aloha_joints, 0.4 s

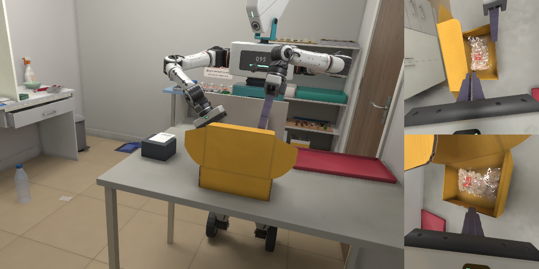R joints 83 33 -98 75 116 -48 -148, 574 -50 101, 11 61 -78, -2 -79 -61, 0. L joints 95 19 -86 70 80 -79 -40, 641 73 239, 36 -12 -93, -93 2 -37, 5. Torso joints 388. Base. Camera 1628 119 531, -91 -24 -33, -28 96 6
[1.660, 0.333, -1.497, 1.230, 1.398, -1.374, -0.700, 0.04, 1.443, 0.575, -1.715, 1.316, 2.033, -0.838, -2.578, 0.00, 0.388, 0.000, 0.000, 0.000]

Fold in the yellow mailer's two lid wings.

[1.751, 0.411, -1.432, 1.230, 1.466, -1.484, -0.785, 0.17, 1.589, 0.689, -1.787, 1.410, 2.052, -0.826, -2.297, 0.10, 0.387, 0.000, 0.000, 0.000]
